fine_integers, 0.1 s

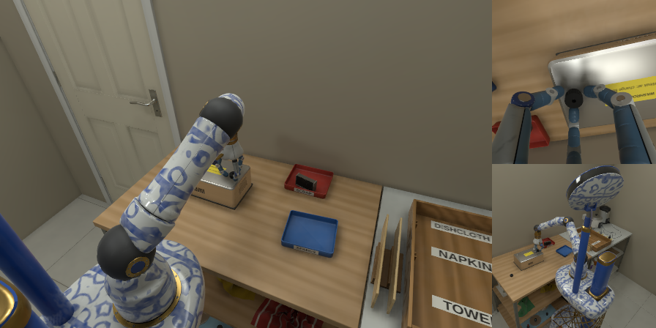R 590 51 121, 1 0 -100, 68 74 0, 35, tips 0 -26 146, 22 13 146, -22 13 146. Base. Camera -167 -409 828, 71 37 -60, 43 -90 -5
58973,5068,12073,11416,29216,32,3518,0,-2584,14606,2218,1288,14646,-2195,1255,14635,0,0,0

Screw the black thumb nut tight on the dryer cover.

58955,4977,12046,4146,31100,48,3524,0,-2590,14604,2198,1310,14669,-2235,1214,14630,-7,5,1
